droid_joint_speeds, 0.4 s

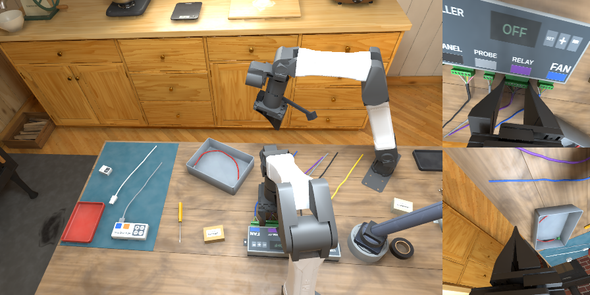R joints 24 24 67 79 88 12, 395 -135 153, 14 10 -98, -22 97 7, 0. L joints 46 14 111 56 90 -11, 252 110 28, -2 1 -100, 84 54 -1, 40. Camera 65 488 880, 45 -47 -76, -78 -63 -8

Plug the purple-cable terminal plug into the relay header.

[0.00, 0.00, 0.00, 0.00, 0.00, 0.00, 1.00, 0.01, 0.00, 0.00, 0.00, 0.01, -0.01, 0.27]
